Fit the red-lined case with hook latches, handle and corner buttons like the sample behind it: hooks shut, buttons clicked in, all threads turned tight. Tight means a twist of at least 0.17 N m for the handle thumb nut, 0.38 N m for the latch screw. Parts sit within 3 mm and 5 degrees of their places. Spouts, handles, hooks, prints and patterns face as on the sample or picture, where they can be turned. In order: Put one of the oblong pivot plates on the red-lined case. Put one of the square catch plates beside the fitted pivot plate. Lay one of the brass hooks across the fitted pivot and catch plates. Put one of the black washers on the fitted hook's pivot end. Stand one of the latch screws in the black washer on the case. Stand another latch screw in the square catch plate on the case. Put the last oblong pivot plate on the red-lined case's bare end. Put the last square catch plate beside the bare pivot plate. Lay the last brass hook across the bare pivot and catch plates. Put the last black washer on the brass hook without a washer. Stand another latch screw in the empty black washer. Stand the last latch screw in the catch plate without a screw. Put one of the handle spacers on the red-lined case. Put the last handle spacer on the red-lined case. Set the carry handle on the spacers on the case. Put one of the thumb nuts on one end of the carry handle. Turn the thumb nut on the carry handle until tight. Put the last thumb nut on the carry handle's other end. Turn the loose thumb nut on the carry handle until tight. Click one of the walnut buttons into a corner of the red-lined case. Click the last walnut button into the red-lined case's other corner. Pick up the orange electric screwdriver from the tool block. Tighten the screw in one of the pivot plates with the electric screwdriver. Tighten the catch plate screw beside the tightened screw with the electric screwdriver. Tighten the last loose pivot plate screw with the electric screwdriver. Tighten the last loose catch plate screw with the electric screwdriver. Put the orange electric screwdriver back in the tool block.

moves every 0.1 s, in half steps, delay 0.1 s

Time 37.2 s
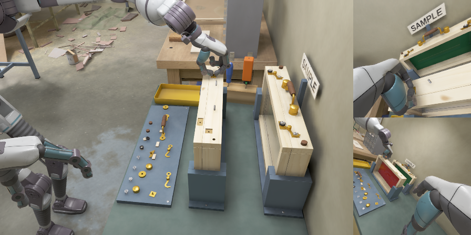C538 R429609340528596510590470532119t521486652i530630654m506630655e281555321 L528632483500600500401500486000t524454633i527432636m509445583e436570575

L500502506494502494500
hold
L500500500
hold
hold
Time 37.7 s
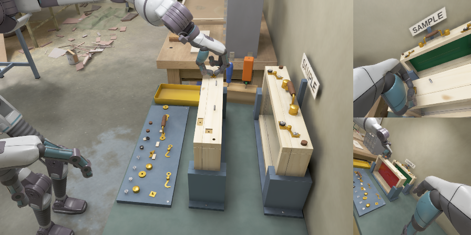C538 R429609340528596510590470532119t521486652i530630654m506630655e281555321 L529633484504600497401503487000t524453633i527432636m509445583e436570578

hold
L500500500
hold
L500502500
L500504500
L500504500
hold
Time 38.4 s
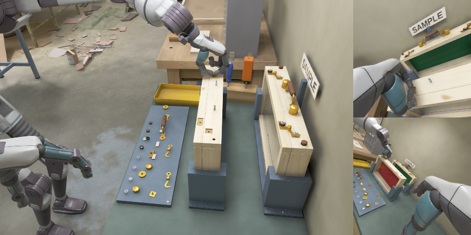C538 R429609340528596510590470532119t521486652i530630654m506630655e281555321 L529633483504600497401503487000t524454633i527432636m509445583e436571577

L500502500
L500504500
L500506500
L500506500
L500508500
